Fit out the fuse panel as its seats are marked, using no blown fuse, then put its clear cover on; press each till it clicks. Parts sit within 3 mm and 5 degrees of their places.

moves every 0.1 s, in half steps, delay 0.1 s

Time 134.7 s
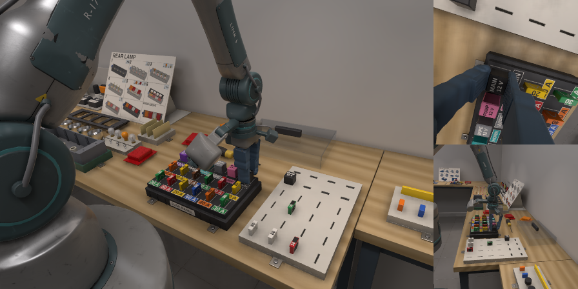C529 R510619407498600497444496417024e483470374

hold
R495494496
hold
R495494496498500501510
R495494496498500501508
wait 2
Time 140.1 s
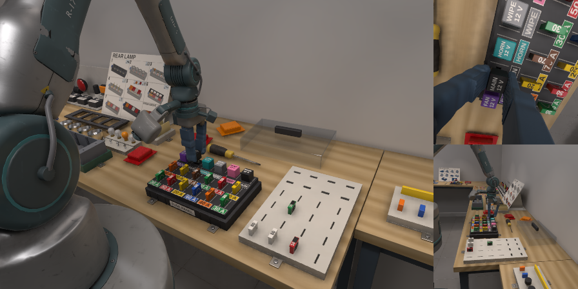C529 R473615431497600495444495418025e459469386

hold
hold
hold
R502498499
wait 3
R496502498
R496506498
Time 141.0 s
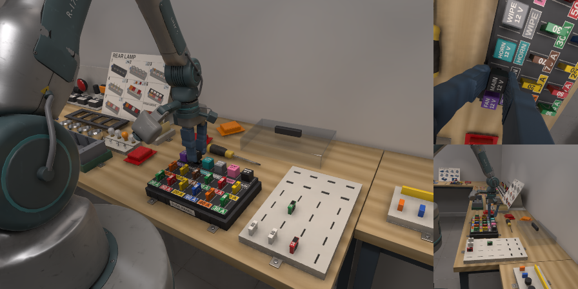C529 R474615431497600495444495418025e459470386

R499510498
R499512498
R499516498
R498524497
R498534497
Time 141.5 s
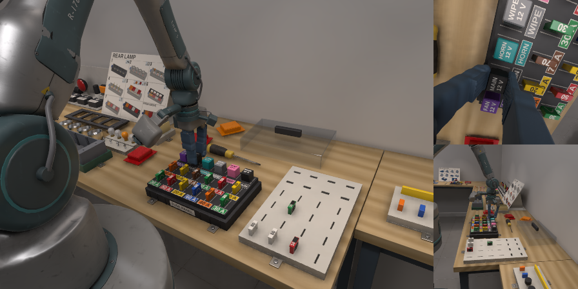C529 R474618432498600496444496418025e460472388

R496540495
R496540495
R496530495
R497514495
R497500495
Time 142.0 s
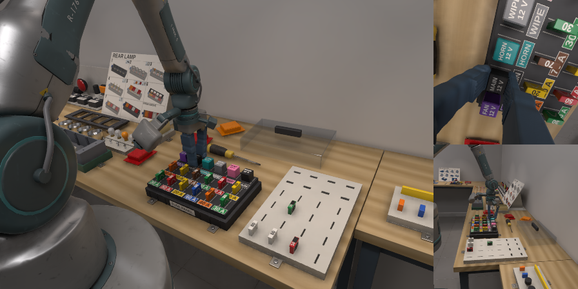C529 R474619432499600498443497418024e460472388

R496496495
hold
hold
R496496495498500501510
R496496495498500501508
hold
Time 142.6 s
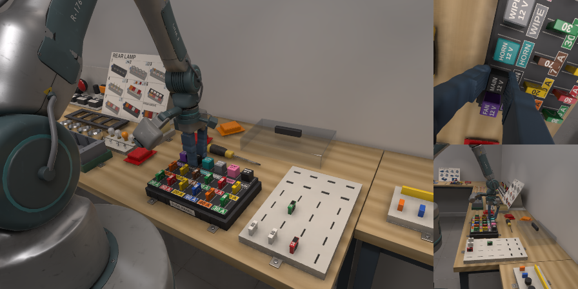C529 R473619432498600496444495418029e460472388

hold
R499488498
R499470496
R499446496
R503428498
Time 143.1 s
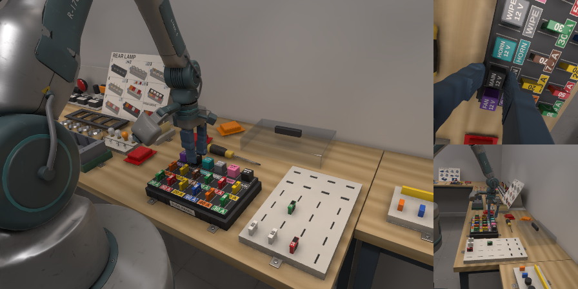C529 R473613431497600495444495418033e459468384

R523430508
R553444521500498500500
R581462535
R601480543502498499500
R611494547
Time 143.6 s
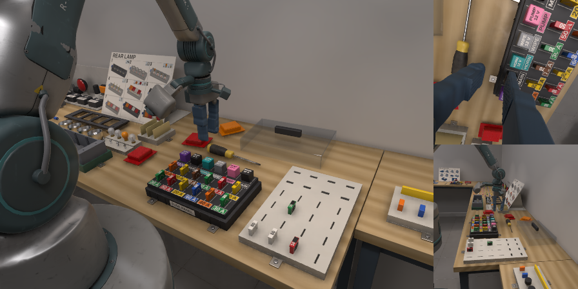C529 R489600438497600496445495417033e465466380

R616498547503500498500
R615498548503498498500
R614498546
R612500548502498496500
R612500549504498495500
